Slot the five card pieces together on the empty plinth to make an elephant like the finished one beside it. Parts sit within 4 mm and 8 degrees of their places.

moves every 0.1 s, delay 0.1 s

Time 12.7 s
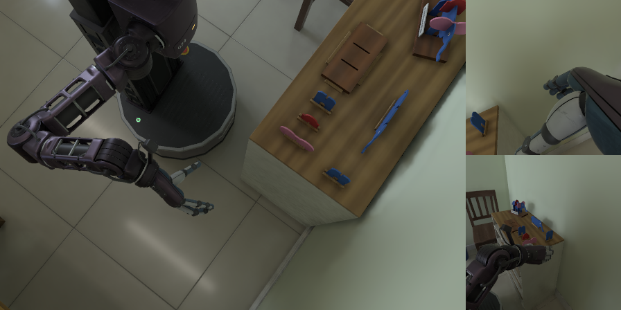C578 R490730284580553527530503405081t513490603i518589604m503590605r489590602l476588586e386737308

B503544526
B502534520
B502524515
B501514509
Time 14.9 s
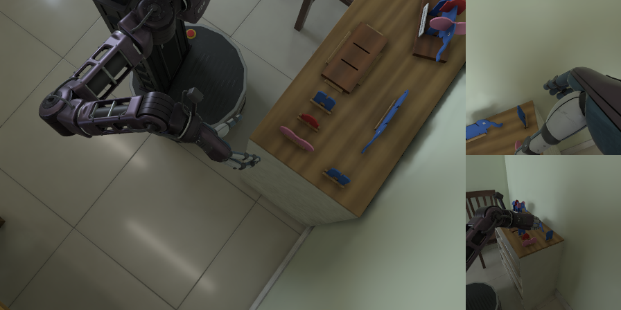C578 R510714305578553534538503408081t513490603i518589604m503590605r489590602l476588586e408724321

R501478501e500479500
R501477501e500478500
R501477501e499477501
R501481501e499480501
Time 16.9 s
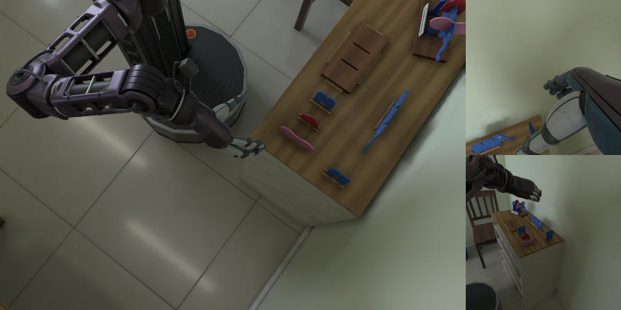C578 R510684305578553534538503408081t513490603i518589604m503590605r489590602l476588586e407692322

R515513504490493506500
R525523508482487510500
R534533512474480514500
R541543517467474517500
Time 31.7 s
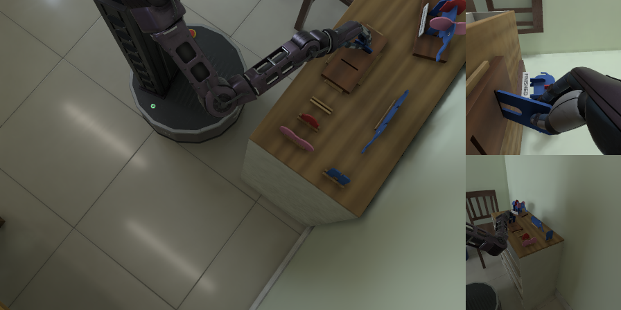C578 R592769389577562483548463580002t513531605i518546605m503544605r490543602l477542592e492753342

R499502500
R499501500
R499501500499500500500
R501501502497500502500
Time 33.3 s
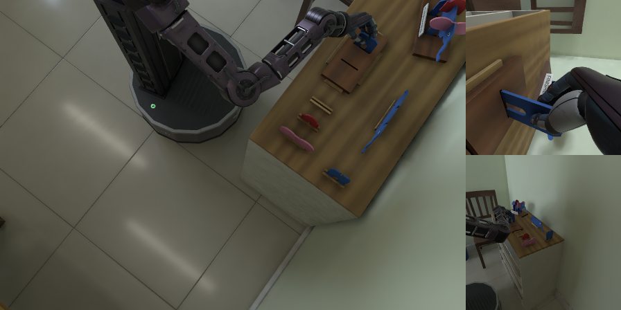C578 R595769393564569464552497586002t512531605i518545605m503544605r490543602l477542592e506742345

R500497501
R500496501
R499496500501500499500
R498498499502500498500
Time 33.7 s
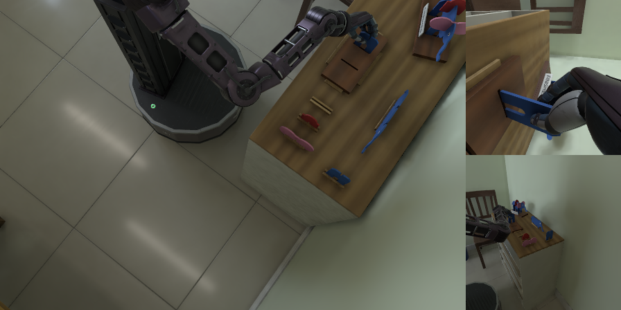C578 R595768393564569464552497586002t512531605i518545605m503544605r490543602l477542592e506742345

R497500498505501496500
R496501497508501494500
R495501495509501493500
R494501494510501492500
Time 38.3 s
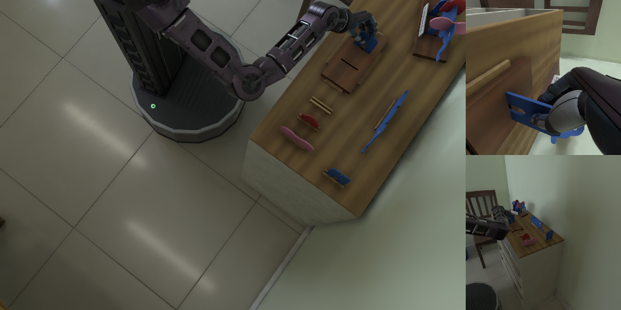C578 R596771395561567457551507585002t513531605i518545605m503544605r490543602l477542592e509741348

R500500502499500501500t500501500i500499500m501500500
Rt500499500i500501500m500501500r500501500l500501500
Rt500497500i500503500m499503500r500504500l500504500
Rt500495500i500506500m499505500r500506500l500505500
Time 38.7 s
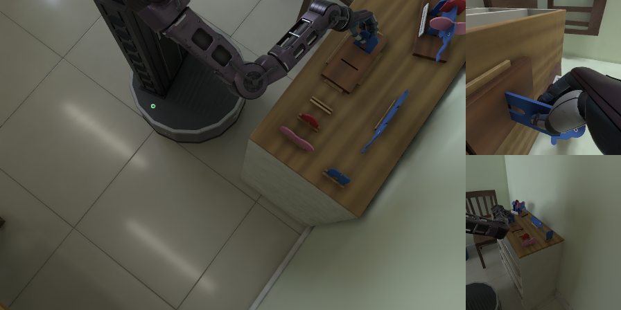C578 R596771395560567456551510585003t512530605i518546605m504545605r490543602l477542592e510741349

Rt500492500i500510500m500511500r500512500l500514500
Rt500494500i500508500
Rt500497500l500508500
Rl500504500
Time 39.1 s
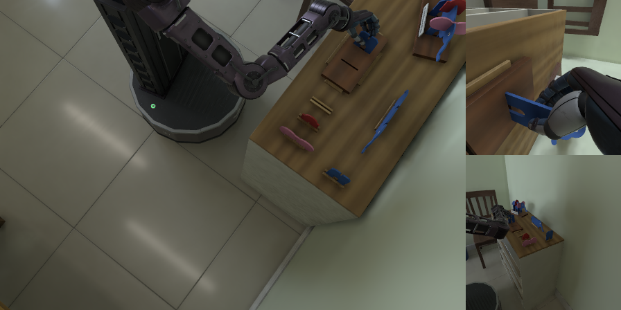C578 R596772395560567456551510585019t512523605i518555605m503554605r490554602l477554592e510741349

hold
R499499501
R496496503
R493491506
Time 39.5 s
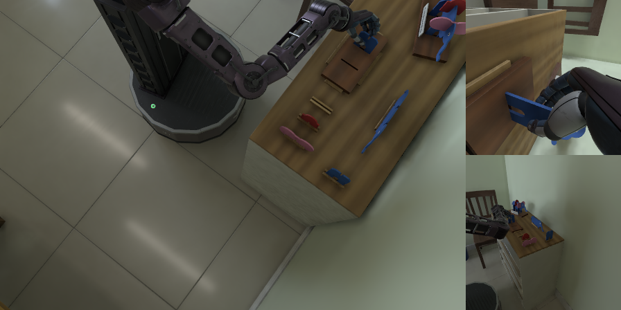C578 R596771395560567456551510585022t512522605i518556605m504556605r490556602l477558592e510741349

R488485510
R485479511
R484473504
R485469493
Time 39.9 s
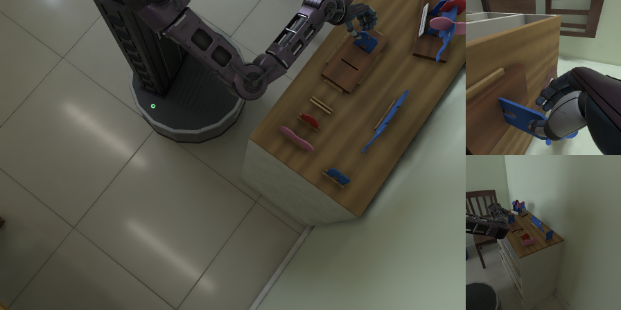C578 R591766398560567456551510585022t512522605i518556605m504556605r490556602l477558592e510740348

R486472475501501499500e490485473
R486477459501500498500
R487483449501500498500
R487488447
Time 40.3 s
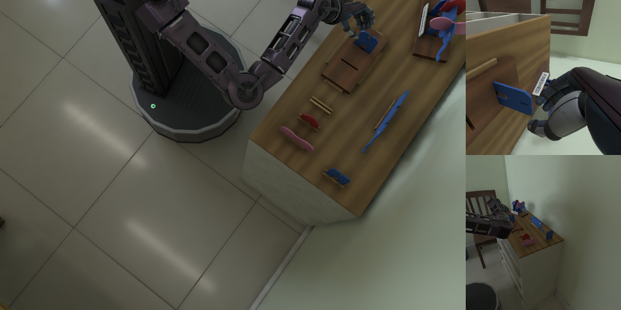C578 R586755389561566457552508585022t512522605i518556605m504556605r490556602l477558592e506735338

R488493446500500499500
R489495445500500499500
R489497445501500498500
R489498445
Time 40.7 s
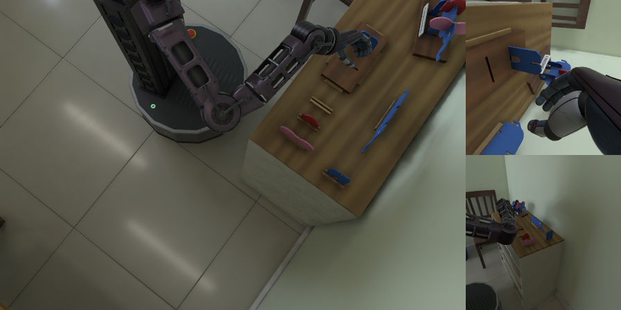C578 R582752367562566457552507585022t512522605i518556605m504556605r490556602l477558592e493730324

R489501446
R490501445500500499500
R490503444
R490504444501501498500
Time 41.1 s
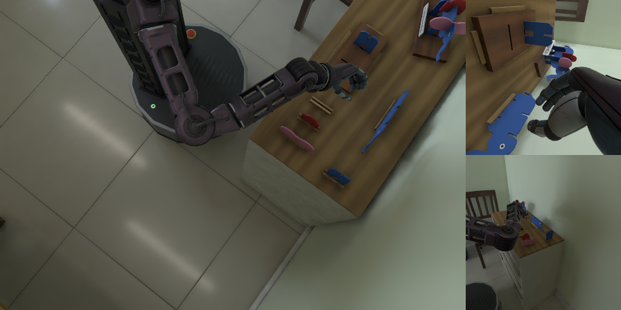C578 R578752344564565458551505586022t512522605i518556605m504556605r490556602l477558592e480724314

R490505445
R490506446
R490508447500500499500
R491510449500500498500
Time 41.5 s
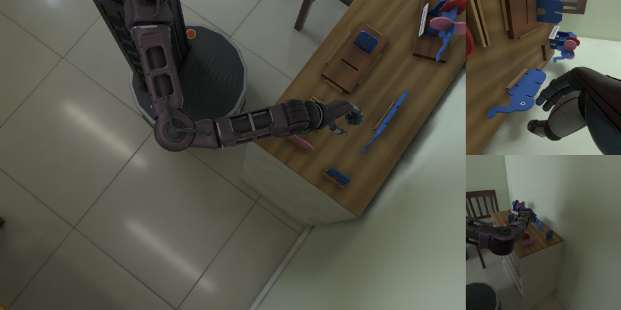C578 R575754321564564459552503585022t512522605i518556605m504556605r490556602l477558592e470719310

R492512456500500498500
R494512464501500498500
R496511478
R498510489
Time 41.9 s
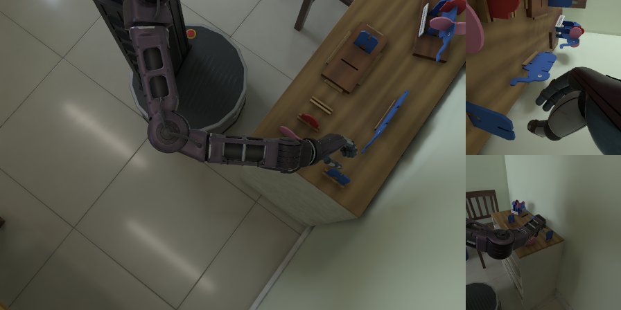C578 R572758302566563459552500585022t512522605i518556605m504556605r490556602l477558592e468721310

R499506496
hold
hold
hold
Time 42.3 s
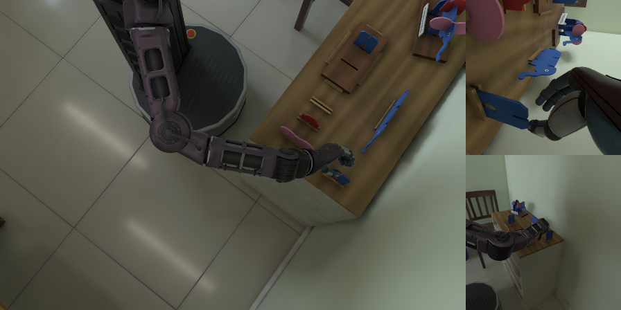C578 R571761299566563460552500585022t512522605i518556605m504556605r490556602l477558592e468723311

hold
hold
hold
R500499502
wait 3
R500506500500502500500
R500513498499504500500
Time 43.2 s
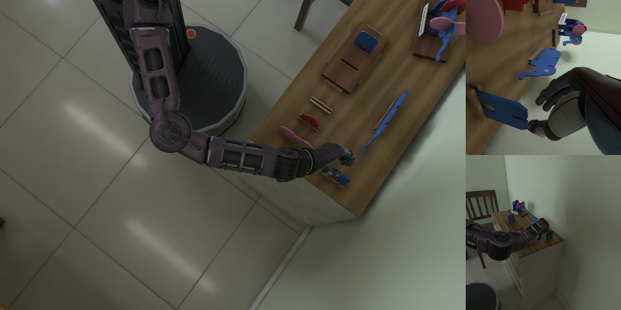C578 R572761299566563459552500585022t512522605i518556605m504556605r490556602l477558592e468723311

R501520497499505500500
R502522497500505500500t500502500i500499500m500499500r500497500l500497500
R503521498t501505499i500498500
R503517499t500503500i500497500m500497500e506508504
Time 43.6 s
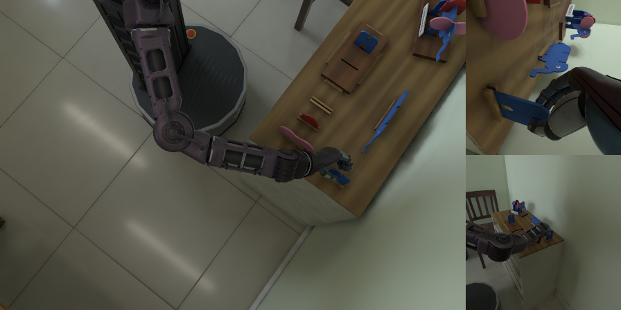C578 R572770297563563455558500582020t512523605i518556605m504556605r490555602l477557592e469726312

R502513500t500504499i500499499m500499499e504505503
R501508500t500499500i500499500m500499500
R500504501t500499500i500499500m500499500
hold
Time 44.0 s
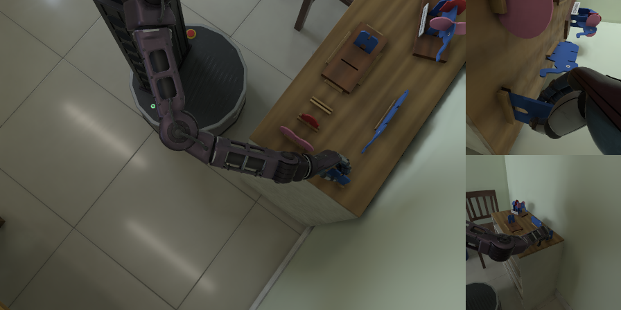C578 R573775296563563455558500581016t513526604i518554605m504554605r490553602l477555592e471729314

hold
Rt500504500i500496500m500495500r500496500l500495500
hold
Rt500504500i500496500m500495500r500495500l500495500
Rt500504500i500495500m500495500r500495500l500494500
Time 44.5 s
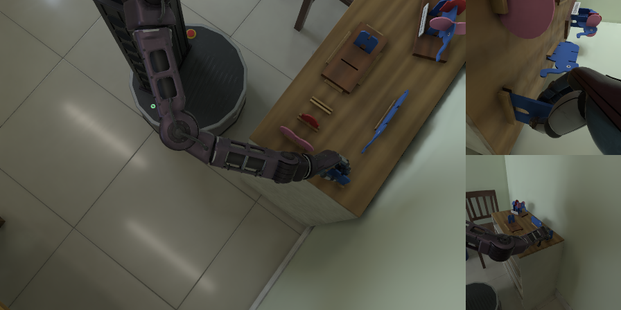C578 R573775296563563455558500581010t513528604i518550605m504550605r490550602l477552592e472729314

Rt500504500m500495500r500495500l500495500
Rt500504500i500495500m500495500r500495500l500495500
Rt500501500m500499500r500494500l500495500
Rt500503498i500499499m500500499r500496500
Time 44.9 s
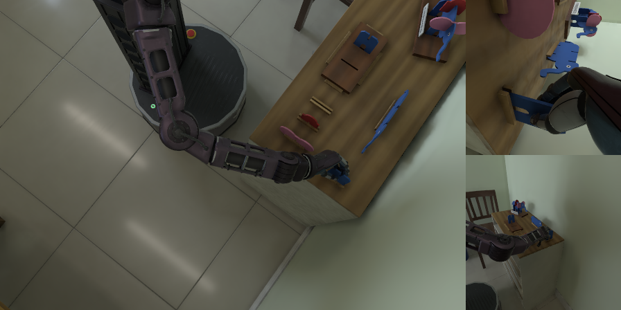C578 R573775296563563455558500581002t513531605i518546606m504545606r490545602l477546592e472729314

Rt500503498r500499500
R500497501r500499499
R500495501r500498499
R500491501r500498499
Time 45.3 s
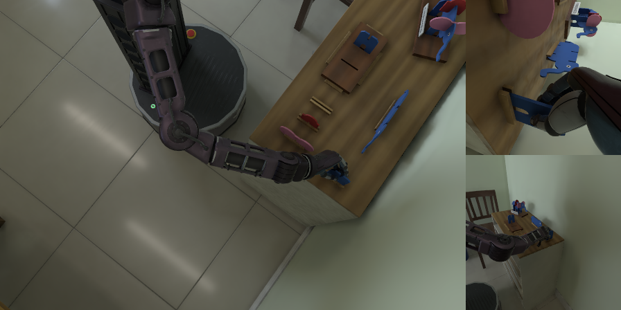C578 R573775296563563455558500581003t513530604i518545605m504545605r489543603l477542592e471729314

R500489502
R499486502
R499485501
R500487501t500503500
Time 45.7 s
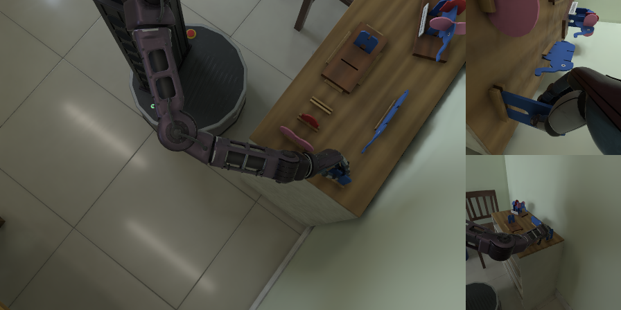C578 R573771296563563455558500582003t513530604i518545605m504545605r489542602l477542592e471727313

R500491501
Ri499498500
R500497501
Rt500503499m500499500
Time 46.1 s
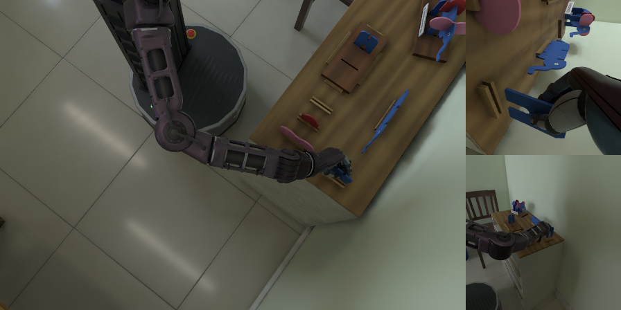C578 R573767296563563455558500582002t513531605i518546605m504545605r489542602l477542592e470725312

Ri500497499
hold
R500498505
R501497512
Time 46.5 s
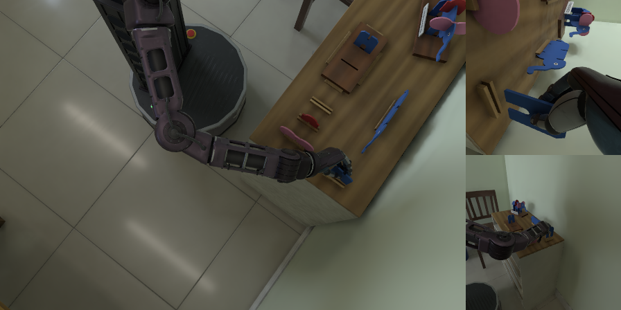C578 R573767296563563455558500582002t513531604i517545605m504544605r489542602l477542592e470725312

R503495523
R505495535
R506495546500500499500
R507496554501499499500i500498499r500501500
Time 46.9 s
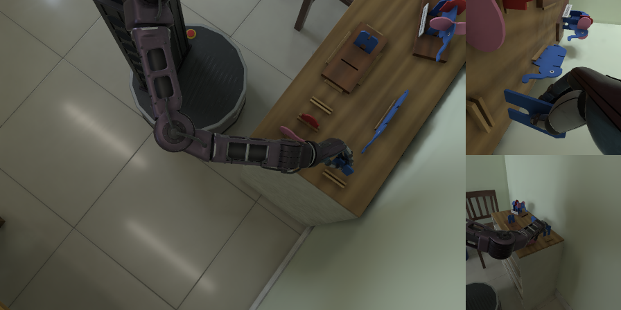C578 R574765304563563455558500581002t513530604i518545605m504544605r489542602l477542592e470723311

R508497557503498498500
R508498558506498496500
R507499557507498495500
R507500557507497495500
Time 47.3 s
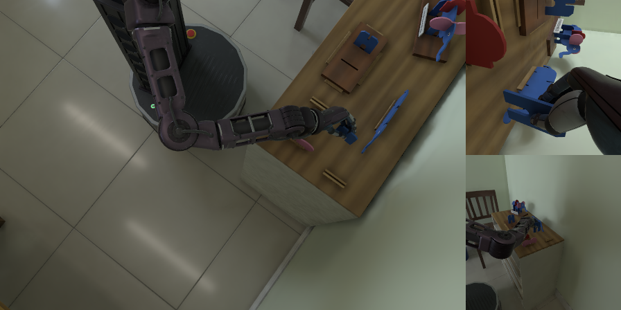C578 R577764326566563458556495582002t513531604i518545605m504544605r489543602l477542592e472726313

R508501557506497495500
R508501557506497495500
R508502556507497495500
R507503555507497495500
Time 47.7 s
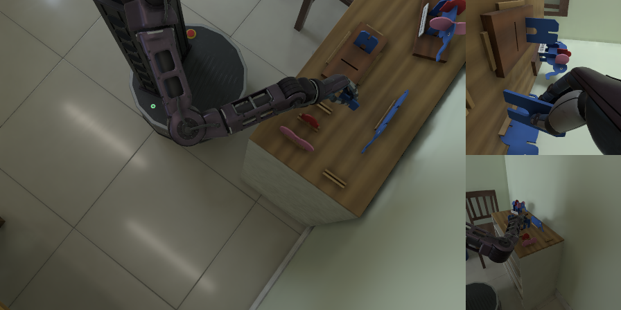C578 R580765349571562467553484583002t513531604i518545605m504544605r489543602l477542592e475738320

R507504551507497495500
R506505545507496494500
R504506535507496494500
R502507524507497495500
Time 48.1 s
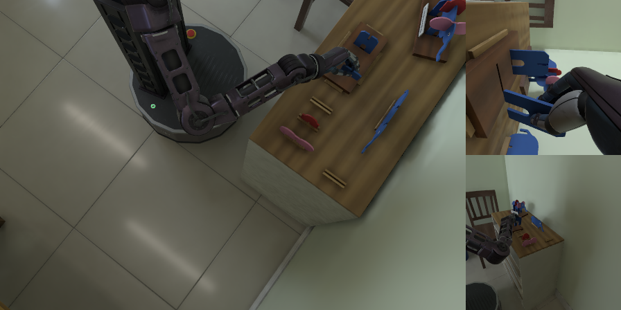C578 R582766370577560476547472583002t513531604i518545605m504544605r489543602l477542592e480749330

R501506513505498497500
R501507506
R500506502
R500504501
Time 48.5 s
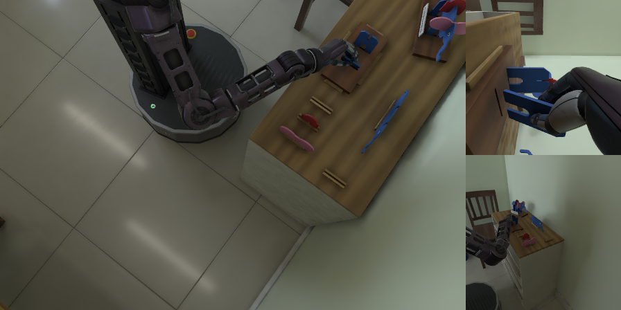C578 R583769377580558483543464583002t513531604i518545605m504544605r489543602l477542592e479754334

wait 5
R500500500
hold
hold
hold
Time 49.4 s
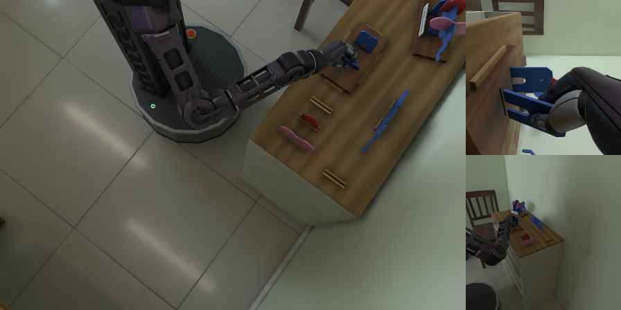C578 R583770376580558483543464583002t513531604i518545605m504544605r489543602l477542592e479754334

R500502502501503498500
R501504503503506496500
R500504503
R500503502
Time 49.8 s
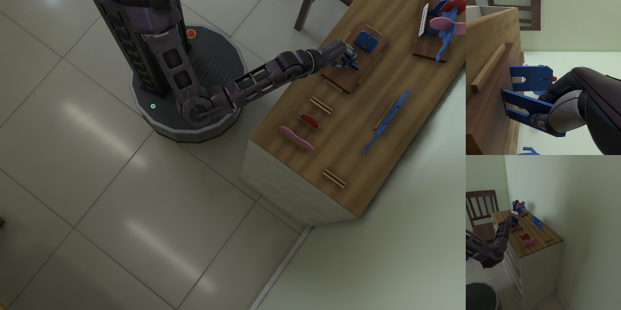C578 R583771377581556481546460579002t513531604i518545605m504544605r489543602l477542592e478757338

R500502500
R499502500500501500500
R499501499
R499501500
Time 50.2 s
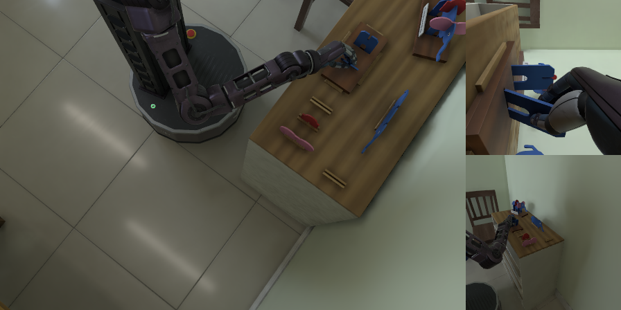C578 R583772376581555480547460579002t513531604i518545605m504544605r489543602l477542592e477759339

R500500501497500502500
R502500504494500505500
R504498507489500508500
R506498509486500511500
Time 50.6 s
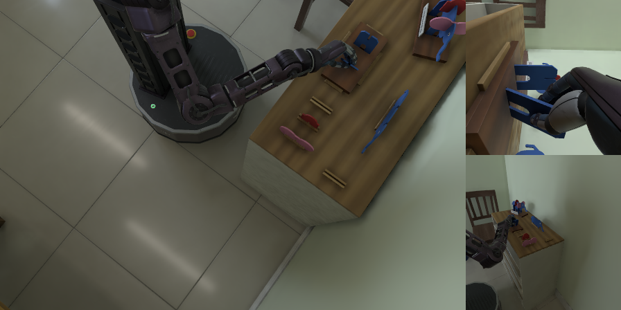C578 R583772377578558477549466581002t513531604i518545605m504544605r489543602l477542592e478759339

R506499510484500512500
R506499510484499512500
R504500506489500508500
hold
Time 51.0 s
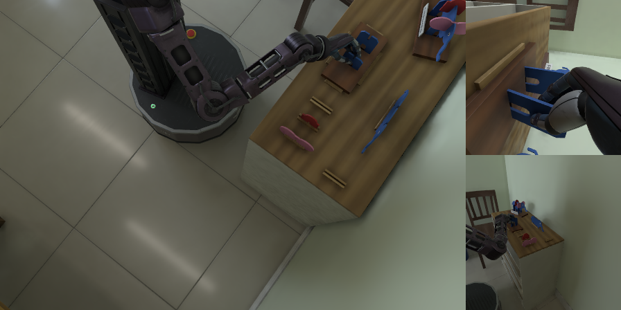C578 R585772380570562464551492586002t512531604i518545605m504544605r489543602l477542592e487754340

hold
hold
R500499502500499501500
R501500502499500501500
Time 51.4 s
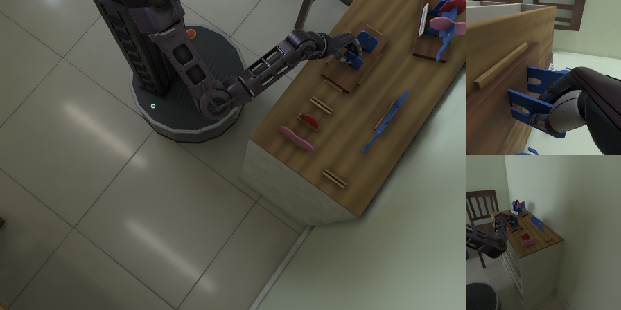C578 R585772380569562463552494585002t512531604i518545605m504544605r489543602l477542592e489754340

R501500502497500502500
R501501503497500502500
R501501503497500502500
R501501503497500502500
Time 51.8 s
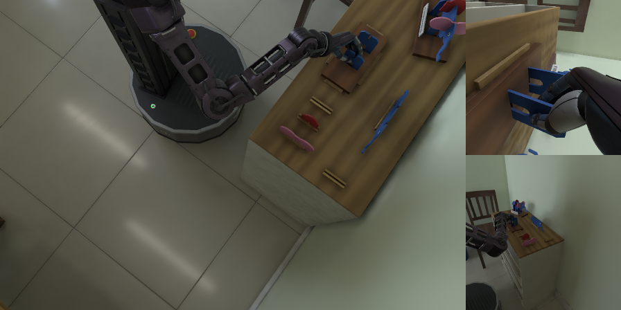C578 R586773380567563461552498586002t512531604i518545605m504544605r489543602l477542592e491753341

R501500502497500502500
R501500502497500502500
R501501502497500501500
R500501503497500501500
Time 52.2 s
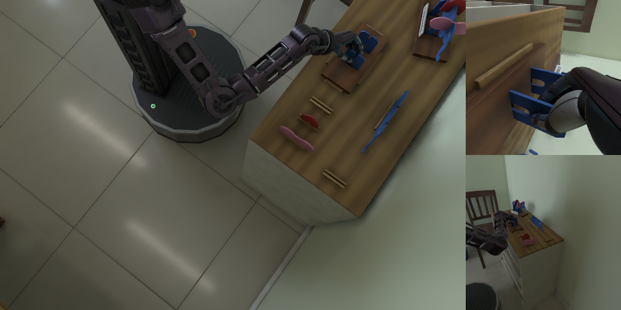C578 R586773381565563458552503586002t512531604i518545605m504544605r489543602l477542592e493752341

R500501503497500502500
R501500503497500502500
R501500502497500502500
Rt499502499i500499499
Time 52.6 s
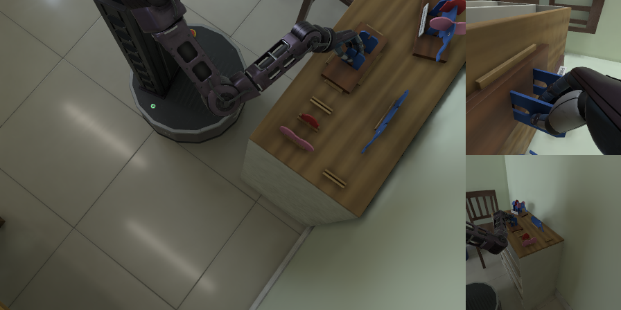C578 R587773381564563456551508585002t512531604i518545605m504544605r489543602l477542592e494752342

Rt500501500i500499500
R500500502t500499500i500501500m500501500r500501500l500501500
Rt500497500i500503500m500504500r500504500l500503500
Rt500495500i500505500m500506500r500506500l500505500
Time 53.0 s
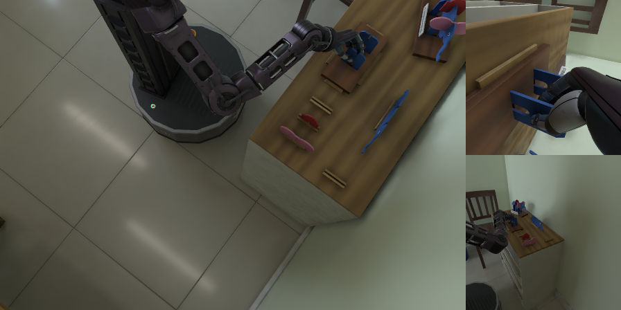C578 R587773382564563455551509585004t512530605i518546605m504545605r489543602l477542592e495751343

Rt500492500i500509500m500510500r500513500l500516500
Rt500495500m500508500l500514500
Ri500505500r500507500l499509500
Rl500503500
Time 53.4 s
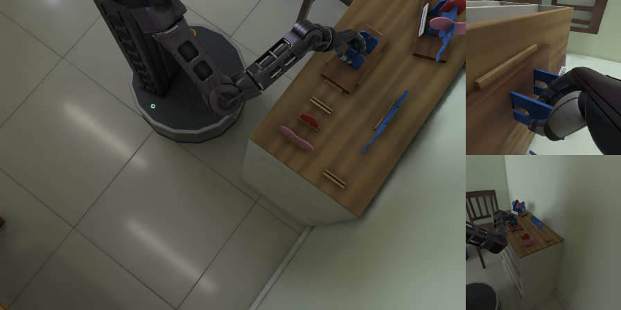C578 R587773382564563455551509585019t512523604i518555605m504555605r489556602l477557592e495751343

hold
R499499501
R496495503
R493491506
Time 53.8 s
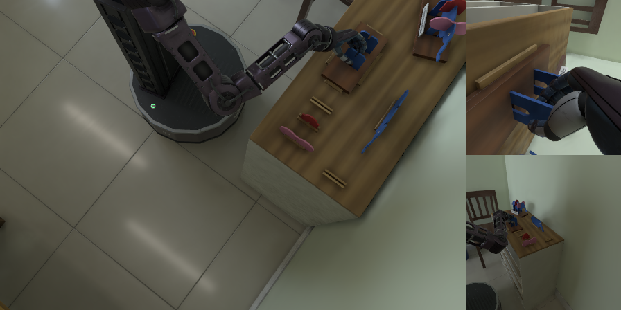C578 R586773382564563455551509585021t512523604i518556605m503556605r489557602l477558592e495751343

R488484510
R485479512
R488475508502502500500
R494475503506504501500
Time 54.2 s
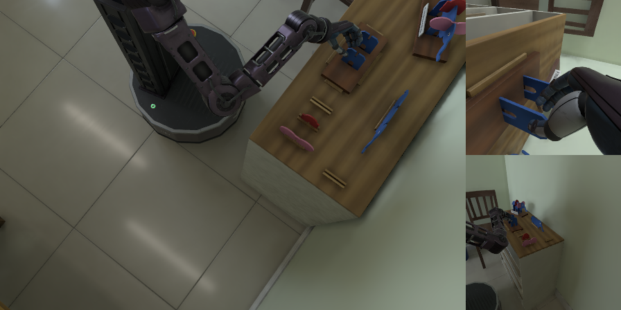C578 R581766385564563455552509585021t512523604i518556605m504556605r489557602l477558592e495751342

R499478497511507502500
R502483494514509502500
R505486491516511502500
R506486490517511503500
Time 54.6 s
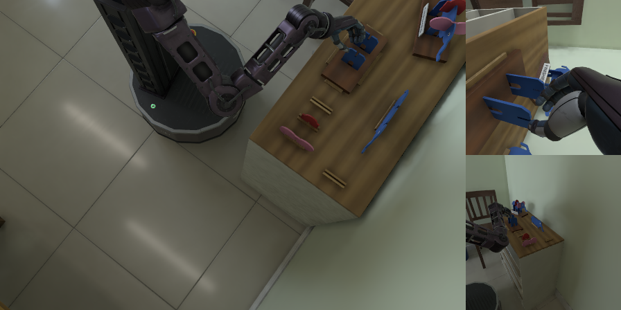C578 R581759383557571459560497580021t512523604i518556605m504556605r489557602l477558592e496750342

R507487489517511503500
R508487487517511502500
R509487485517511502500
R509488483517511502500
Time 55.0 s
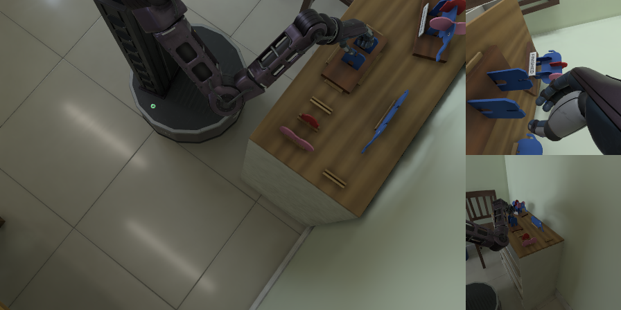C578 R584754378548582470572482567021t512523604i518556605m504556605r489557602l477558592e497749342

R509488483517511502500
R510489482516511502500
R511490481516511502500
R511491481517511502500
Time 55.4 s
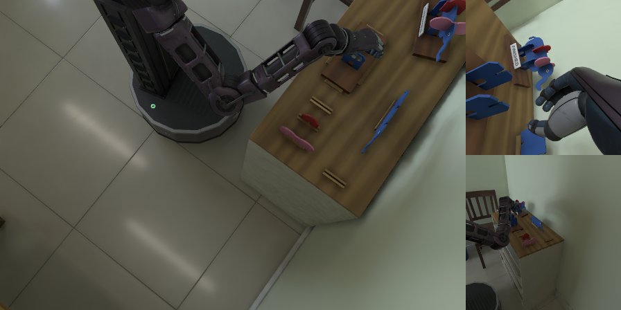C578 R588749371541590484582471549021t512523604i518556605m504556605r489557602l477558592e498748342

R511492480517511502500
R512492479517511502500
R512493479516511502500
R512494480516511503500
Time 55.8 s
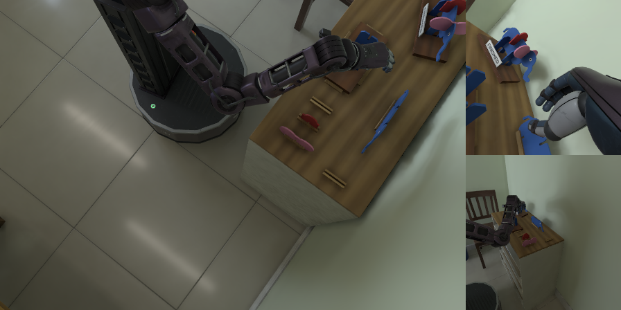C578 R593747363536593500589465528021t512523604i518556605m504556605r489557602l477558592e500747343

R511496480516511503500
R511497479517511502500
R511498479517512502500
R511499480517512502500
